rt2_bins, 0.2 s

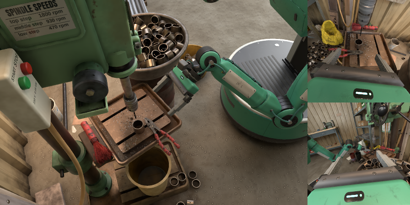R 552 -212 292, 15 99 -7, 99 -15 -4, 110. L 671 199 113, 81 19 -56, 22 -98 -2, 110. Camera 760 709 809, -6 -59 -80, -97 22 -9

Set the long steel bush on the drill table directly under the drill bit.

1 128 128 128 128 128 128 0 128 128 128 128 128 128 0
